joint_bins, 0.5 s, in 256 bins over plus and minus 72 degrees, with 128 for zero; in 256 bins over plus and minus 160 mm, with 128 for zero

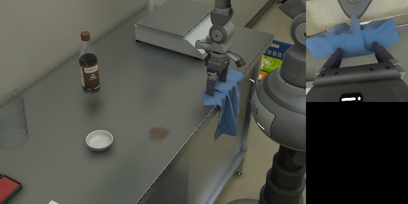R joints 54 47 -1 136 -8 -4 -2, 206 -253 13, 0 0 -100, 70 71 0, 94. Torso joints 270. Camera 733 973 925, -18 -78 -60, -97 23 -1

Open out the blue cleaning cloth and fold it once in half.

121 132 131 103 133 149 133 255 128
